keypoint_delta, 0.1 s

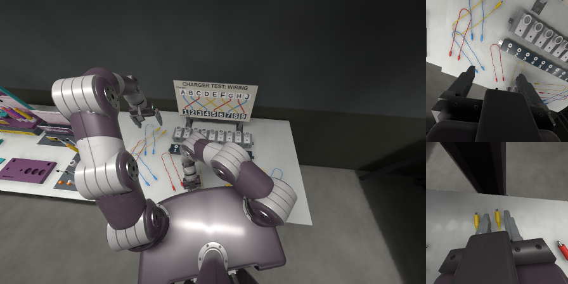R -102 877 171, 14 70 -69, -98 0 -20, 32. L -316 573 465, 0 100 0, 99 0 15, 94. Base. Camera 907, 0 85 53, 100 0 0

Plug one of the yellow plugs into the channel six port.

R500508500499501500499501500 L500500500 B500500500
